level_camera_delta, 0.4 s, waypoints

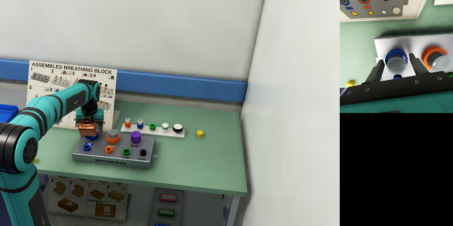R -290 976 1216, 0 100 0, 100 0 7, 67. Base. Camera 1845, 3 57 82, 100 -5 0

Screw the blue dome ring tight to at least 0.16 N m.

R500502500500477500500 B500500500
